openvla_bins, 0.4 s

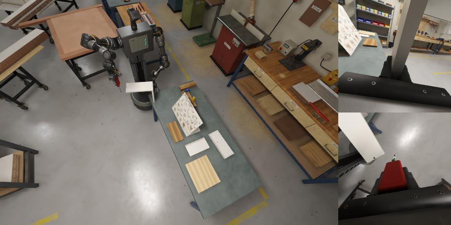R -509 -299 1363, -3 47 88, -16 87 -47, 42. L -204 -263 1784, 9 88 -47, -100 7 -6, 16. Base. Camera 1575, 4 -48 -88

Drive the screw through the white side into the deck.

184 105 144 129 117 109 75 128 128 128 128 128 128 0 128 128 128
